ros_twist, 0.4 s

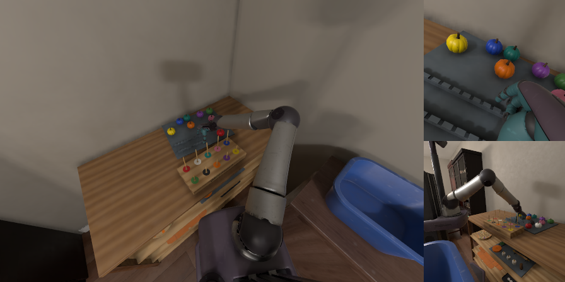R 658 125 38, -9 24 -97, 94 35 0, 58, tips 15 -3 125, 15 97 126, 6 44 74, -10 40 66, -21 39 59. Base. Head -8 50. Camera 19 142 759, 63 -9 -77, -14 -99 0

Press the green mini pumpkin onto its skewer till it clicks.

twist: {linear: {x: 0.107, y: -0.061, z: 0.127}, angular: {x: 0.09, y: 0.05, z: -0.55}}
gripper: {position: 0.041}
thumb: {thumb_x: 0.000, thumb_y: 0.026, thumb_z: -0.021}
index: {index_x: 0.000, index_y: -0.024, index_z: -0.021}
middle: {middle_x: 0.000, middle_y: 0.000, middle_z: 0.000}
ring: {ring_x: 0.000, ring_y: 0.000, ring_z: 0.000}
little: {little_x: 0.000, little_y: 0.000, little_z: 0.000}
cmd_vel: {linear: {x: 0.000, y: 0.000}, angular: {z: 0.000}}
head: {pan: 0.00, tilt: 0.00}
